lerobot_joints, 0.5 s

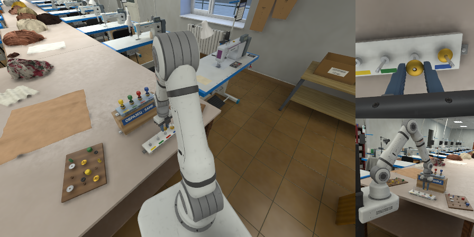R joints 8 28 121 0 31 -25, 502 -59 83, 0 0 -100, 30 -95 0, 29. Torso joints 488. Base. Camera -5 113 730, 61 -32 -73, -46 -89 0
{"j1.pos": 7.6, "j2.pos": 28.2, "j3.pos": 120.5, "j4.pos": 0.2, "j5.pos": 31.4, "j6.pos": -25.1, "grip.pos": 26, "t1.pos": 488.2, "forward.pos": 0.0, "left.pos": 0.0, "turn_left.pos": 0.0}

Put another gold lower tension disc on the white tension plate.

{"j1.pos": 7.6, "j2.pos": 31.7, "j3.pos": 120.7, "j4.pos": 0.2, "j5.pos": 27.7, "j6.pos": -25.2, "grip.pos": 14, "t1.pos": 488.2, "forward.pos": 0.2, "left.pos": 0.0, "turn_left.pos": 0.0}
